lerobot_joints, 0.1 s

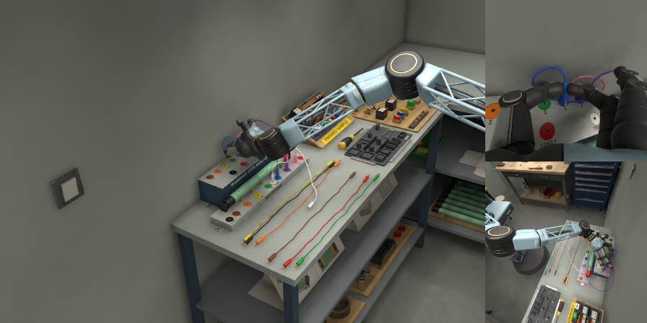R joints 29 82 62 78 30 -65 3, 1072 -66 150, 81 -44 -39, -36 -90 25, 3, tips 0 -16 158, 30 95 176, 0 11 160, -30 102 174. Torso joints 604. Base. Camera 141 1331 1099, 46 -71 -52, -86 -51 -7
{"j1.pos": 28.9, "j2.pos": 81.9, "j3.pos": 61.9, "j4.pos": 78.0, "j5.pos": 29.7, "j6.pos": -64.8, "j7.pos": 2.7, "grip.pos": 2, "thumb_x.pos": 0.0, "thumb_y.pos": -15.6, "thumb_z.pos": 157.5, "index_x.pos": 30.3, "index_y.pos": 94.7, "index_z.pos": 176.1, "middle_x.pos": 0.0, "middle_y.pos": 10.8, "middle_z.pos": 160.3, "ring_x.pos": -30.3, "ring_y.pos": 101.9, "ring_z.pos": 174.0, "t1.pos": 604.2, "forward.pos": 0.0, "left.pos": 0.0, "turn_left.pos": 0.0}

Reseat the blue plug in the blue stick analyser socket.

{"j1.pos": 29.3, "j2.pos": 80.8, "j3.pos": 61.8, "j4.pos": 79.2, "j5.pos": 31.1, "j6.pos": -65.0, "j7.pos": 1.2, "grip.pos": 0, "thumb_x.pos": 0.0, "thumb_y.pos": 1.5, "thumb_z.pos": 146.3, "index_x.pos": 30.3, "index_y.pos": 94.3, "index_z.pos": 176.3, "middle_x.pos": 0.0, "middle_y.pos": -17.3, "middle_z.pos": 139.5, "ring_x.pos": -30.3, "ring_y.pos": 108.5, "ring_z.pos": 169.2, "t1.pos": 604.4, "forward.pos": -0.1, "left.pos": 0.0, "turn_left.pos": 0.0}
